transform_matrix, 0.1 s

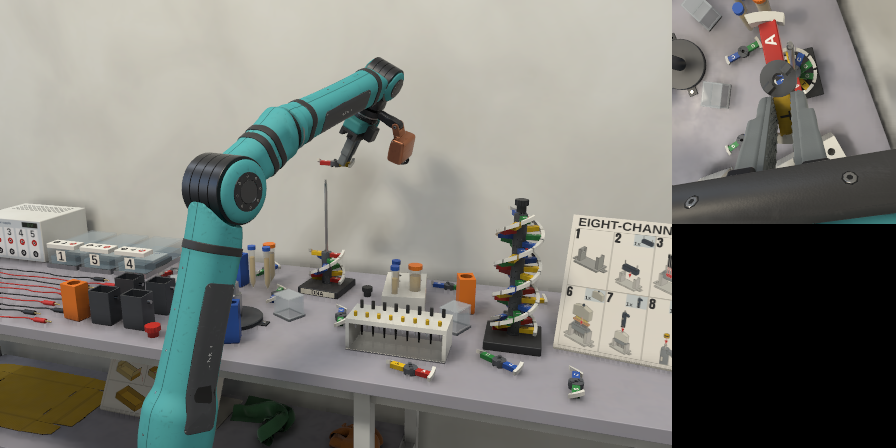R 755 99 365, -3 47 -88, 99 13 3, 13. Base. Camera -493 -777 590, 78 57 -25, 58 -81 -1
matrix: -0.134 0.990 -0.033 0.755 0.874 0.134 0.468 0.099 0.468 0.034 -0.883 0.365; gripper: 0.013
base: 0.000 0.000 0.000

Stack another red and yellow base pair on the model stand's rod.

matrix: -0.113 0.992 -0.051 0.763 0.876 0.123 0.466 0.135 0.469 0.008 -0.883 0.342; gripper: 0.000
